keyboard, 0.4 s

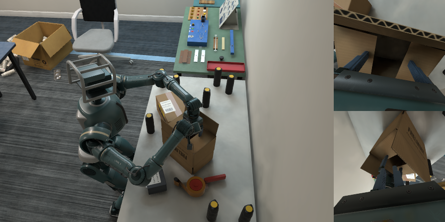R 94 1141 893, 24 83 50, -92 35 -14, 20. L 104 1260 1016, 0 100 0, 68 0 -73, 110. Base. Camera 1496, -3 73 68, 100 4 0

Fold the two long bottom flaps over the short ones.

R> a74 f3 s15 i5 e20 l1
